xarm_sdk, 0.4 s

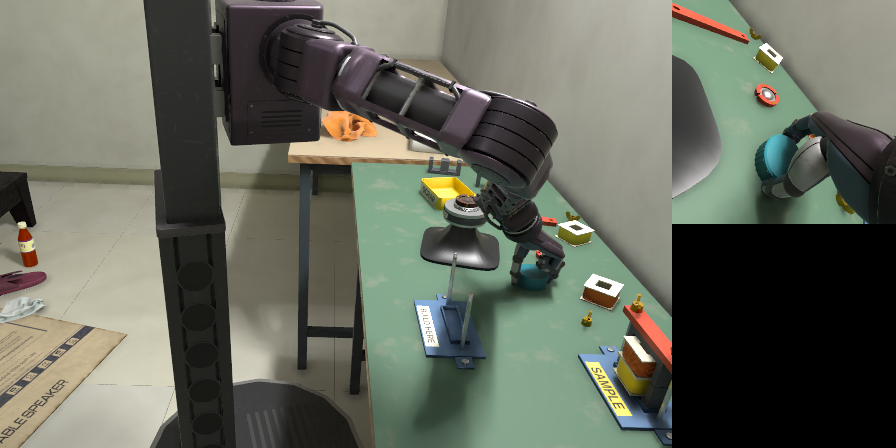R 476 -232 813, 0 0 -100, 100 0 0, 50, tips 12 7 105, 20 70 105, 5 69 105, -9 36 47, -18 35 43. Base. Camera -135 -960 1338, 27 85 -44, 96 -29 4
arm.set_servo_cartesian([476.0, -232.4, 812.6, 179.8, -0.2, 89.8])
arm.set_gripper_position(528)
arm.move_thumb(12.3, 6.8, 104.6)
arm.move_index(19.8, 69.7, 105.3)
arm.move_middle(4.8, 69.2, 105.1)
arm.move_ring(-8.7, 36.3, 46.9)
arm.move_little(-18.2, 34.9, 42.6)
base.move(0.0, 0.0, 0.0)

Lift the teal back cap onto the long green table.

arm.set_servo_cartesian([475.8, -232.2, 811.8, 179.8, -0.3, 89.7])
arm.set_gripper_position(632)
arm.move_thumb(11.9, 0.6, 104.5)
arm.move_index(19.8, 75.5, 105.3)
arm.move_middle(4.8, 75.0, 105.3)
arm.move_ring(-9.1, 35.8, 46.5)
arm.move_little(-17.5, 34.1, 43.2)
